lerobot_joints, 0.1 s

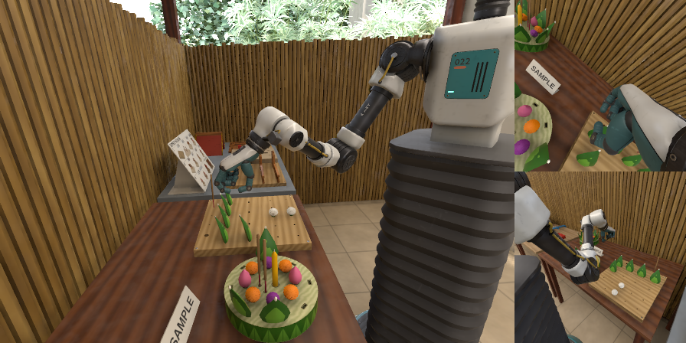R joints 17 21 103 1 -84 34, 514 -393 204, 9 -1 -100, 84 -53 8, 9, tips 18 30 106, 18 65 108, 7 43 74, -10 40 66, -21 39 60. Torso joints 448. Base. Camera 888 131 493, -62 -71 -33, -74 67 -4
{"j1.pos": 16.9, "j2.pos": 21.4, "j3.pos": 103.3, "j4.pos": 1.0, "j5.pos": -83.5, "j6.pos": 33.9, "grip.pos": 9, "thumb_x.pos": 17.6, "thumb_y.pos": 29.9, "thumb_z.pos": 106.1, "index_x.pos": 17.6, "index_y.pos": 64.6, "index_z.pos": 108.1, "middle_x.pos": 6.7, "middle_y.pos": 43.1, "middle_z.pos": 74.1, "ring_x.pos": -9.5, "ring_y.pos": 40.1, "ring_z.pos": 65.7, "little_x.pos": -21.3, "little_y.pos": 39.1, "little_z.pos": 59.6, "t1.pos": 447.5, "forward.pos": 0.0, "left.pos": 0.0, "turn_left.pos": 0.0}

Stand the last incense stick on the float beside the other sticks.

{"j1.pos": 12.7, "j2.pos": 32.6, "j3.pos": 103.4, "j4.pos": 7.8, "j5.pos": -81.6, "j6.pos": 41.8, "grip.pos": 10, "thumb_x.pos": 17.6, "thumb_y.pos": 29.7, "thumb_z.pos": 106.1, "index_x.pos": 17.2, "index_y.pos": 63.9, "index_z.pos": 108.0, "middle_x.pos": 6.6, "middle_y.pos": 43.1, "middle_z.pos": 73.9, "ring_x.pos": -9.5, "ring_y.pos": 40.5, "ring_z.pos": 65.8, "little_x.pos": -21.0, "little_y.pos": 39.1, "little_z.pos": 59.2, "t1.pos": 447.5, "forward.pos": 0.0, "left.pos": 0.1, "turn_left.pos": 0.0}
